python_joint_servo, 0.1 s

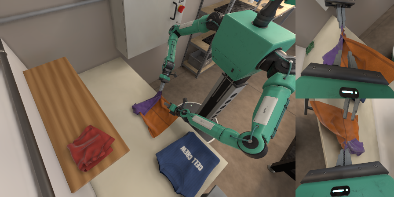R joints 18 56 -59 118 25 -31 -46, 475 -166 890, 54 54 -65, 68 18 71, 3. L joints 63 35 -110 99 -9 1 13, 496 -23 885, 18 -86 -48, -66 26 -71, 20. Torso joints 780. Base. Camera 905 441 1776, -27 -52 -81, -92 40 5
right.servo_j([0.310, 0.973, -1.034, 2.068, 0.439, -0.533, -0.810])
right.gripper.move(0.003)
left.servo_j([1.093, 0.604, -1.928, 1.726, -0.160, 0.021, 0.224])
left.gripper.move(0.020)
torso.move(0.780)
base.move(0.000, 0.000, 0.000)

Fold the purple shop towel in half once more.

right.servo_j([0.309, 0.974, -1.033, 2.069, 0.437, -0.531, -0.809])
right.gripper.move(0.001)
left.servo_j([1.100, 0.506, -1.932, 1.509, -0.152, 0.292, 0.224])
